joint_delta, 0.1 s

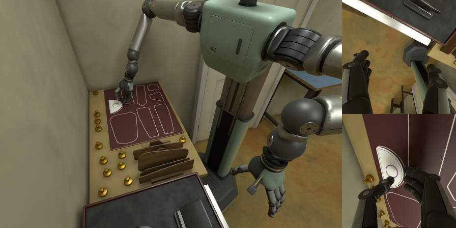R joints 71 90 -124 103 -14 -21 -68, 386 -560 905, 40 -14 -91, -85 31 -42, 21, tips 0 -20 144, 23 19 146, 0 19 146, -23 18 146. L joints 128 75 -136 128 -78 2 -131, 379 381 1116, -1 0 -100, 0 -100 0, 126, tips 0 76 145, 23 -74 147, 0 -74 147, -23 -74 147. Torso joints 921. Base. Camera 758 417 1676, -47 -57 -67, -78 63 2

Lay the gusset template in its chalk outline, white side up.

R510521515519474498495499t500500500i500500500m500500500r500501500 L500499500499500500500500 B500500500
